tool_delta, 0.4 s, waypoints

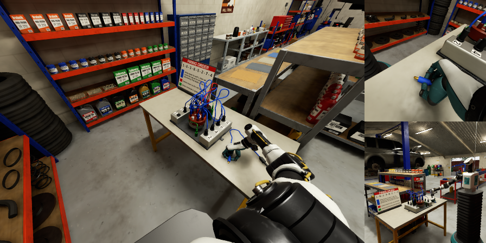R 296 725 431, -17 91 -37, -91 0 42, 3, tips 18 34 106, 18 59 109, 7 45 63, -10 41 57, -22 41 52. Base. Head -30 42. Camera 725, 0 67 74, 100 0 0

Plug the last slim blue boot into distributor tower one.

R528517469505503489497t503523485i505477482m500500500r499501499l500501499 B500500500
